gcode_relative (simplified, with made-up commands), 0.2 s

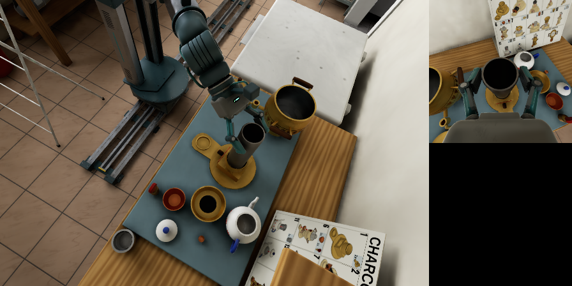R 773 -573 247, 80 -27 -53, -32 -95 0, 73. Camera 746 -832 718, -10 39 -91, 88 47 11

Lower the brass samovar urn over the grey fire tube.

G91 G1 X-13.7 Y6.4 Z25.2 A-0.3 B0.5 C0.2 S73.4
